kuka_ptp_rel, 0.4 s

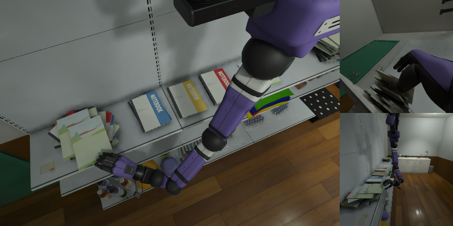R joints -22 11 62 66 35 9, 554 -53 88, 75 -64 -17, 21 -1 98, 34, tips 15 23 122, 21 72 123, 4 72 123, -12 73 119, -27 74 108. Torso joints 406. Base. Camera 337 231 815, -15 -47 -87, -92 38 -5

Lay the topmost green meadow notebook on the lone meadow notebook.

PTP_REL {A1 3.77, A2 0.00, A3 0.64, A4 -3.70, A5 0.29, A6 -0.77}
GRIP(25.8)
SET_thumb({thumb_x -0.1, thumb_y 3.9, thumb_z 0.0})
SET_index({index_x 0.0, index_y -2.1, index_z 0.1})
SET_middle({middle_x 0.0, middle_y -3.5, middle_z 0.1})
SET_ring({ring_x 0.0, ring_y -3.0, ring_z 0.0})
SET_little({little_x 0.0, little_y -3.2, little_z 0.0})
